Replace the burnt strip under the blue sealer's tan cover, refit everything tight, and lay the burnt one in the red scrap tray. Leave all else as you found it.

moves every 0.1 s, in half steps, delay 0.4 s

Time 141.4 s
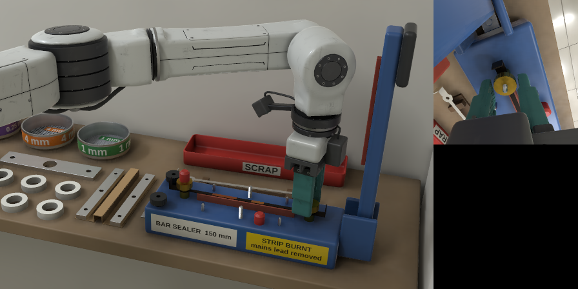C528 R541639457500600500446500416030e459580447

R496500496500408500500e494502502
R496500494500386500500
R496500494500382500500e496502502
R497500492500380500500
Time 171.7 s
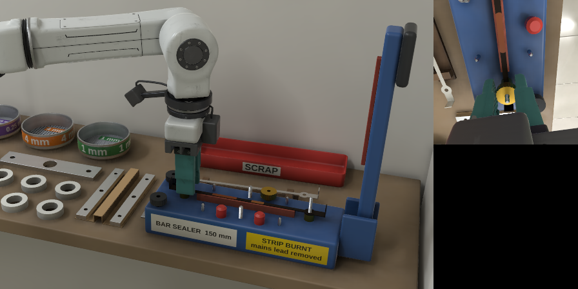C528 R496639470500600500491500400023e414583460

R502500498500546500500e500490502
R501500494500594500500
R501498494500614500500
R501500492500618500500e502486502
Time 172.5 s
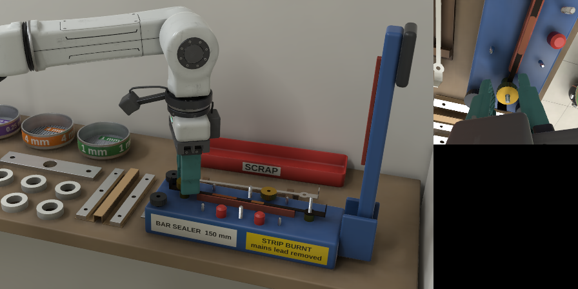C528 R496639471500600500509500400030e414584460

R498498496500568500500
R498500500500514500500
R502500502500452500500e502498500
R504500504500406500500
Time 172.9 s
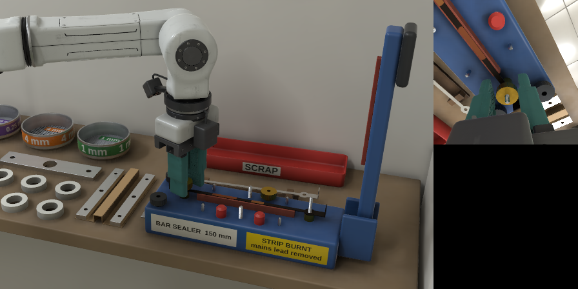C528 R495639469500600500429500429030e413581460

R504500506500386500500
R502500506500382500500e504504500
R501498506500382500500
R501498506500382500500
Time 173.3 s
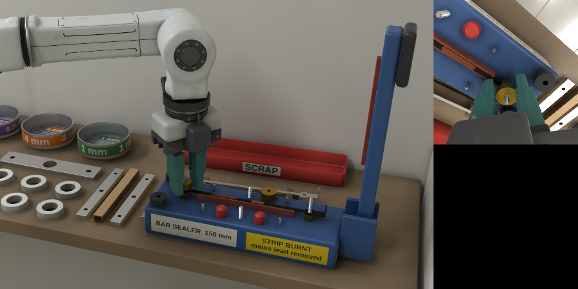C528 R495639469500600500419500441024e413581460

R499498506500380500500e500512498
R499498506500388500500
R498498504500430500500
R498498502500474500500
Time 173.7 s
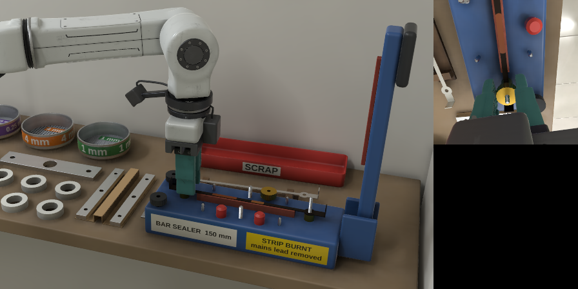C528 R496639470500600500491500400024e414583460

hold
hold
R500498500500502500510
R500498500500512500506
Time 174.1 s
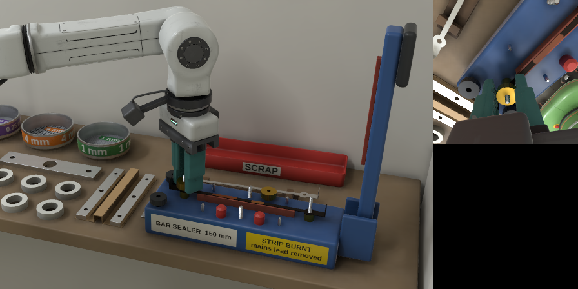C528 R496639471500600500560500420024e414585460

R502500498500552500500e502490502
R502500496500594500500
R501500492500614500500
R499500492500618500500e500488502
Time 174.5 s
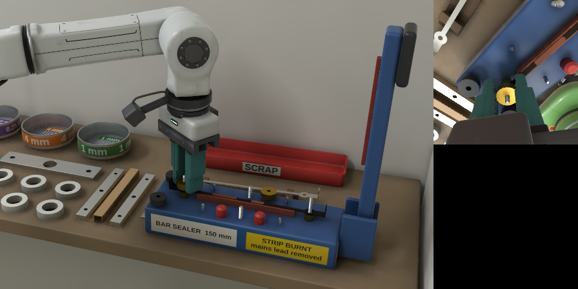C528 R496639471500600500560500420024e414585460

R499500492500620500500e496484502
R498498494500618500500e498486502
R496498494500618500500
R496500494500610500489
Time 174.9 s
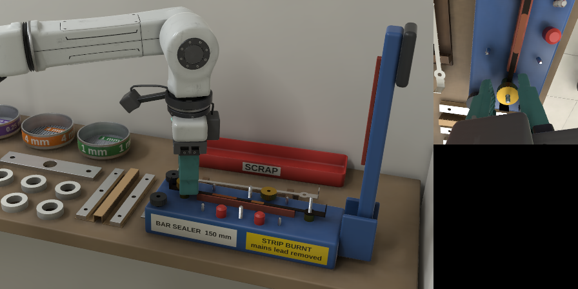C528 R496639470500600500498500400030e414584460

R498500496500568500500
R500500498500516500500
R502500502500454500500e502498500
R504500504500406500500
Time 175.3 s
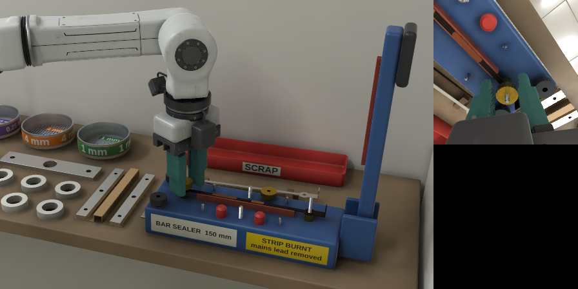C528 R495639469500600500422500437026e413581460

R504500506500384500500e506504499
R502500506500382500500
R502500506500382500500
R501500506500382500500e500510498
